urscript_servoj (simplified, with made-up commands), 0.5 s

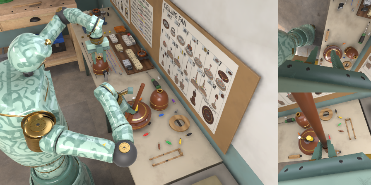R joints 91 39 -82 132 91 -115 -56, 468 -119 227, 58 5 -81, 6 -100 -2, 18. L joints 124 43 -90 114 158 -123 24, 402 176 343, -1 2 -100, 100 -2 -1, 42. Torso joints 312. Base. Camera 211 -859 1103, 27 67 -70, 93 -38 -1
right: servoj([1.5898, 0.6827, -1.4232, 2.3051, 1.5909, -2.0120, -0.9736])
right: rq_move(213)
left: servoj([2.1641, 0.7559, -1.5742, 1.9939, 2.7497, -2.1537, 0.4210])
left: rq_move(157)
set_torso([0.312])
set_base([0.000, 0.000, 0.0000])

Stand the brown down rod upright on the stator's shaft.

right: servoj([1.6760, 0.4757, -1.5227, 2.3459, 1.4211, -2.2228, -0.6772])
right: rq_move(254)
left: servoj([2.1626, 0.7549, -1.5741, 1.9951, 2.7458, -2.1525, 0.4214])
